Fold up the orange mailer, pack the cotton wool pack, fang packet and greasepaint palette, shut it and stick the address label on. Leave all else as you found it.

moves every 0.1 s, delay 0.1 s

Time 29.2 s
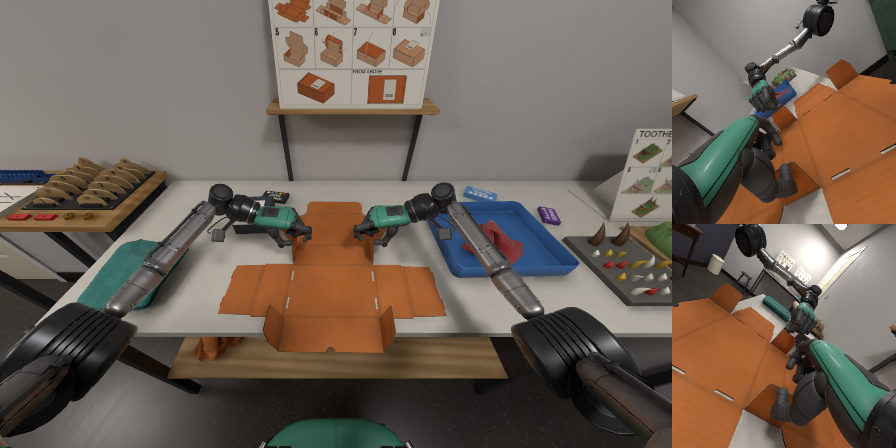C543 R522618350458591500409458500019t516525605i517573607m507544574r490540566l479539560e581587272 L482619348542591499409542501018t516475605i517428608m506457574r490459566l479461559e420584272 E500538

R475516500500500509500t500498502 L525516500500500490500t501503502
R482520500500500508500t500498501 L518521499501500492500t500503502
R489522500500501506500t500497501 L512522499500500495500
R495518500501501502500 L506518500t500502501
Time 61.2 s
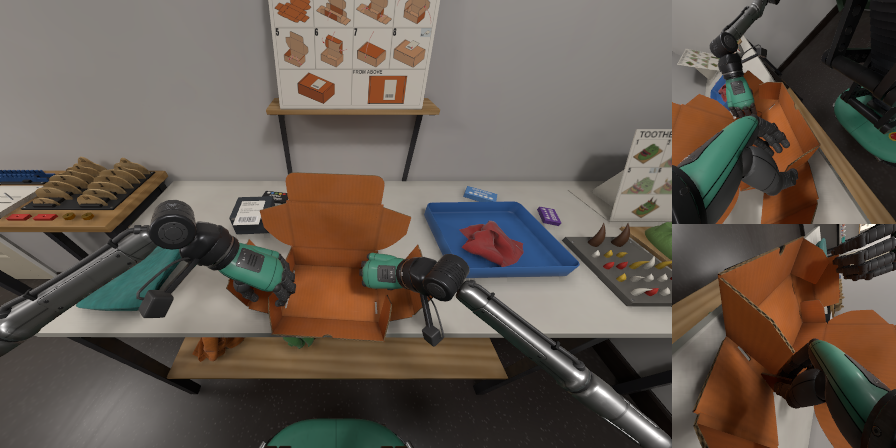C543 R531625329513580559401508511000t516540624i520552625m505553625r488552620l472550609e605592239 L470608302490599513401489504032t515477624i521430625m504430626r487429621l472427609e389573247 E500538

L500529497516501499500t500496500i500505500m500506500r500505500l500505500
L500523498514501499500t500496500i500504500r500504500l500504500
L500513499t500497499m500501499
Lt500499500i500501500m500501500
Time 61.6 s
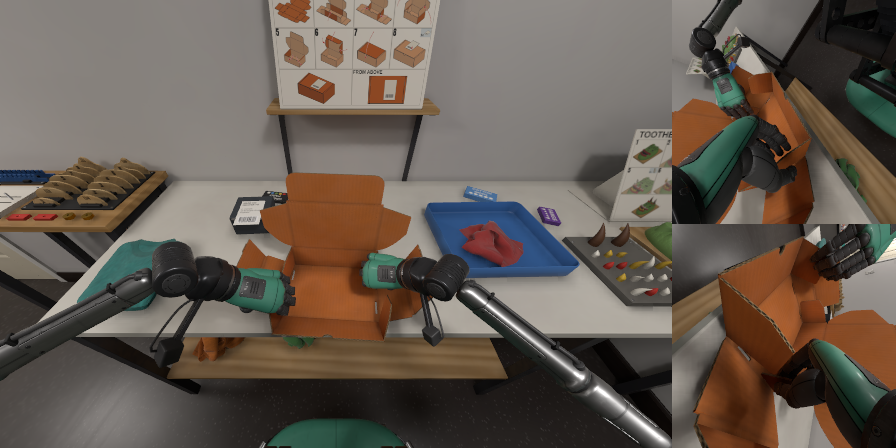C543 R531625329513580559401508511000t516540624i520552625m505553625r488552620l472550609e605592239 L470617302492595531401490503021t515471624i521436626m504435625r487435621l472433609e386571239 E500538

L500500501501500500500t500498500i500502500m500501500
Lt500493499i500504499m500503500r500506500l500506500
Lt500497500i500505500m500504500r500505500
Lt500497501i500505500m500505500r500505500l501506500
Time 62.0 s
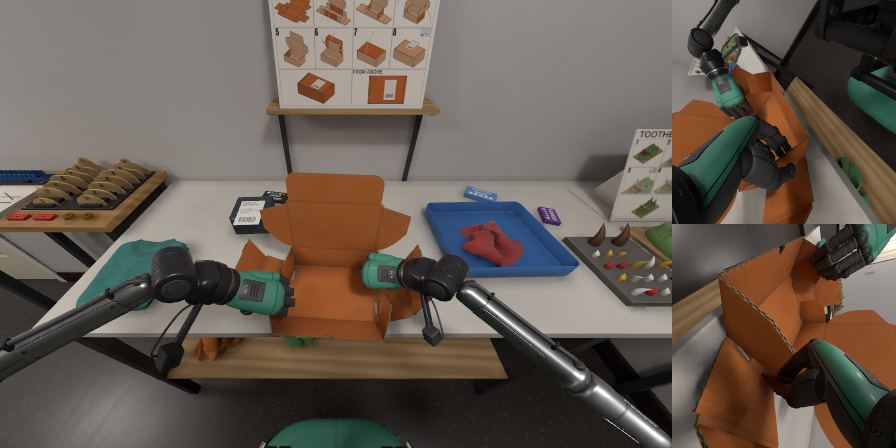C543 R531625329513580559401508511000t516540624i520552625m505553625r488552620l472550609e605592239 L470617302492594532401490503013t515467623i521439625m504438625r487439622l472438609e385571238 E500538

Lt500499501i500504500m500505500r500505500l501506500
Lt500497500i500505500m500505500r500505500l500506500
L501500500t500495500i500505500m500505500r500505500l500506500
Lt500495500i500505500m500505500r500505500
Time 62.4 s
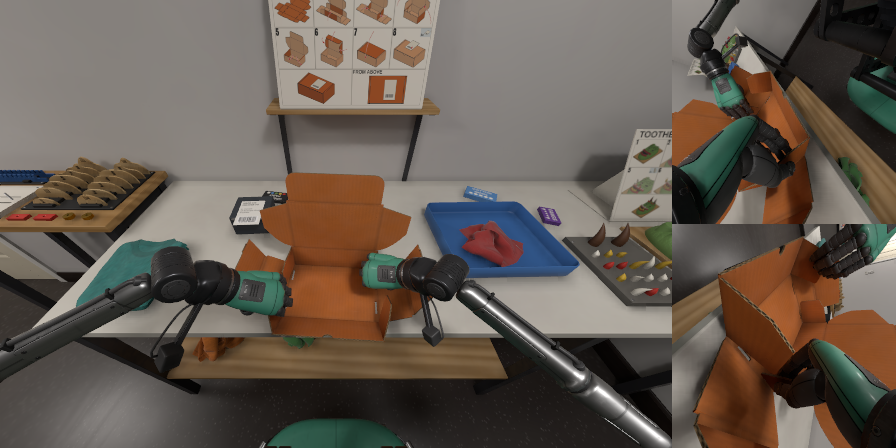C543 R531625329513580559401508511000t516540624i520552625m505553625r488552620l472550609e605592239 L470617302492594532401490503005t515465624i521445626m504444625r487445622l472445609e385571238 E500538

Lt500495500i500505500m500505500r500504500
Lt500496498i500503498m500500499r500504500l500503500
Lt501490496i499507497m500501499r500503500
Lt501484493i499509495m500501498
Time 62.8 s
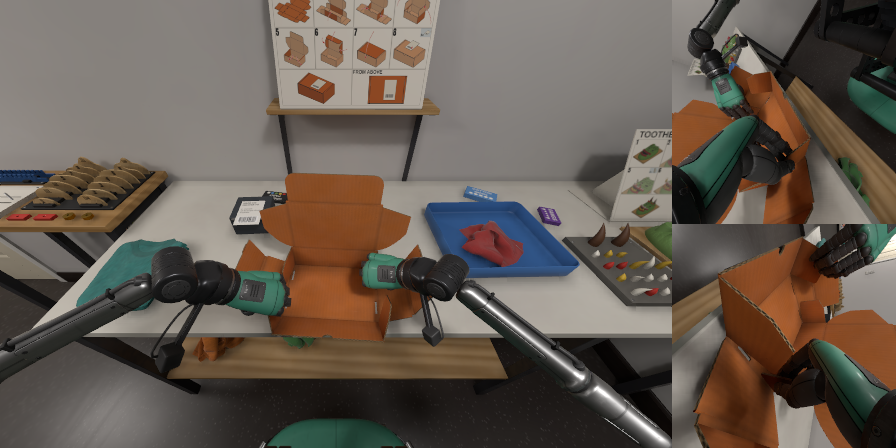C543 R531625329513580559401508511000t516540624i520552625m505553625r488552620l472550609e605592239 L470617302492595532401490503001t516462624i521446626m504447625r487450622l472448610e385571238 E500538

Li499510496
L500500502499500500500t501486495i499512496m500503499r500501500l500501500
L501500508496500500500r501503499
L502500515492500501500i499512495
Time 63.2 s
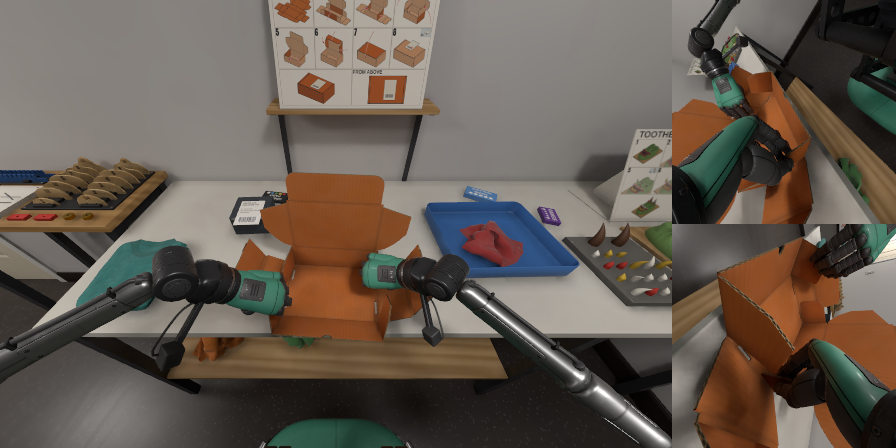C543 R531625329513580559401508511000t516540624i520553625m505553625r488552620l472550609e605592239 L470617303492595529401490503000t515461624i521447626m504448624r487451622l472450610e387572240 E500538

L503501517490500501500i499510496
L503503517489500501500
L503506516490500501500
L503508515490500501500
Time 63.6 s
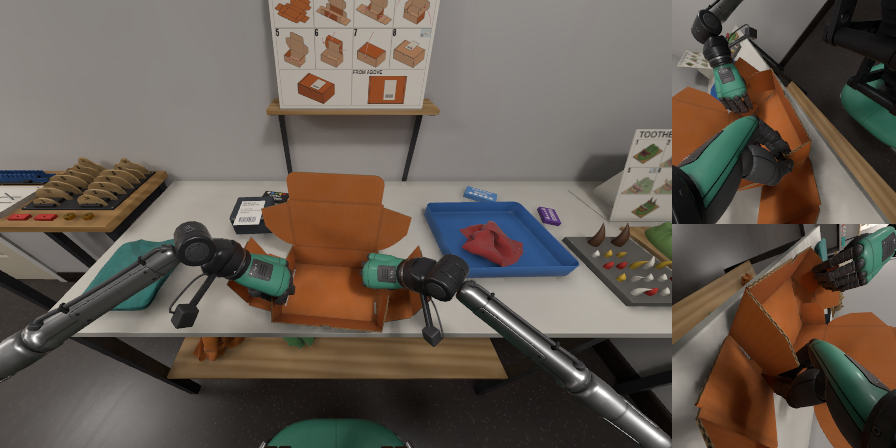C543 R531625329513580559401508511000t516540624i520553625m505553625r488552620l472550609e605592239 L471618310491598515401490505000t515462624i520448625m504448624r488451622l472450610e394578249 E500538

L503509514490500501500
Rt505519492m500496498r500499500l499499500 L503510513489500500500
L503510512489499500500t502484494i500507497
L502511511490499501500
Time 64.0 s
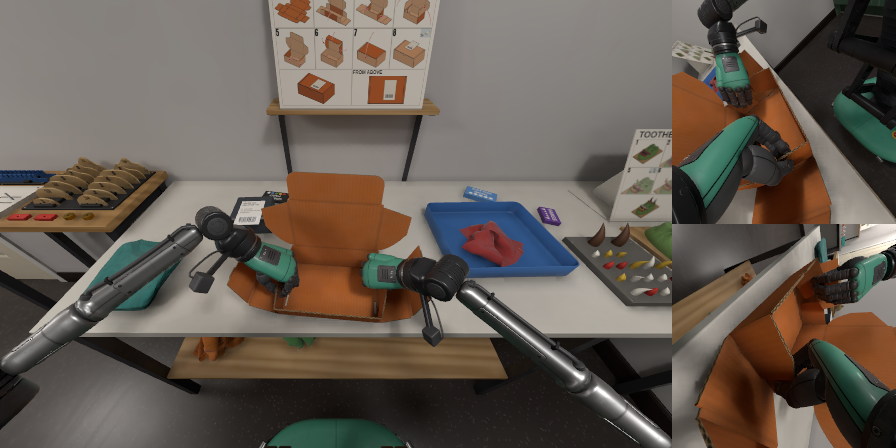C543 R531625329513580559401508511000t516540624i520553625m504553624r488552621l472550609e605592239 L473620315490600499401490506000t515462624i520449625m504449624r488450622l472450610e401581258 E500538

L502512510490500501500
L502512508491500501500i500505498r500505497
L502510504494500501500
hold
